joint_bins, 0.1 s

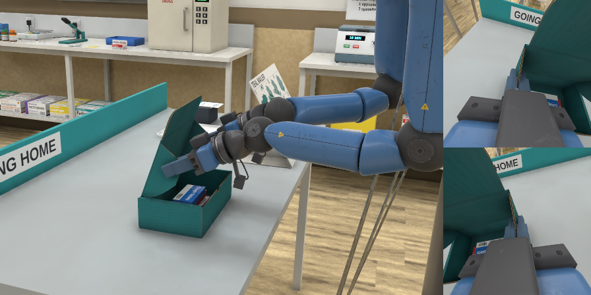R joints -28 -13 102 -52 -45 63, 512 -124 152, 88 -16 -45, -19 -98 -1, 7. L joints -22 -11 100 -29 -30 34, 544 89 153, 89 -9 -45, -9 -100 1, 7. Torso joints 771. Base. Camera 274 1101 546, 14 -94 -31, -99 -16 2

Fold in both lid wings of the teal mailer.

126 126 123 110 131 147 1 127 126 123 100 138 157 1 128 128 128 128
